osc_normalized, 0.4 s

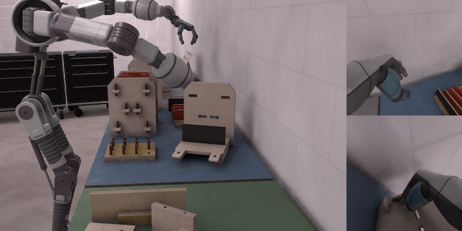R 894 -455 118, 4 -74 -67, 83 -34 43, 0, tips 22 47 153, 24 71 154, 9 56 79. L 812 356 415, -1 -47 -88, -100 2 -1, 42, tips 21 -27 153, 34 -89 154, 9 -89 154. Base. Camera 555 -2007 565, 6 96 -26, 100 -7 -1

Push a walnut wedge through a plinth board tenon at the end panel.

[-0.026, -0.058, -0.037, 0.000, 0.000, 0.000, 1.00, 0.000, 0.000, 0.000, 0.000, 0.000, 0.000, 0.000, 0.000, 0.000, 0.000, 0.000, 0.000, 0.000, 0.000, 0.000, 0.29, 0.000, 0.000, 0.000, 0.000, 0.000, 0.000, 0.000, 0.000, 0.000, 0.000, 0.000, 0.000]
